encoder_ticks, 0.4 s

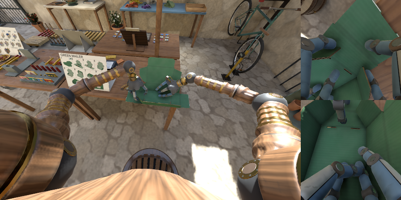R joints 46 73 -106 92 120 -44 66, 671 -17 841, -5 77 -63, 73 -41 -55, 0, tips 0 21 160, 32 5 190, 0 28 189, -27 4 187. L joints 49 65 -91 106 69 -90 -36, 642 169 836, 0 -12 -99, 3 99 -12, 89, tips 0 55 178, 57 0 179, 0 -54 178, -57 0 179. Torso joints 308. Base. Camera 103 8 1541, 56 6 -83, 10 -99 0
2570,2876,837,3092,3415,1544,2800,0,0,21,160,32,5,190,0,28,189,-27,4,187,2609,2782,1013,3251,2831,1022,1639,89,0,55,178,57,0,179,0,-54,178,-57,0,179,308,0,0,2048

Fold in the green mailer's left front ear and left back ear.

2563,2871,827,3081,3404,1548,2796,8,0,23,159,32,5,190,-12,49,191,-65,35,187,2610,2777,1021,3245,2842,1027,1630,80,0,49,177,46,0,176,0,-45,177,-46,0,177,306,0,0,2048
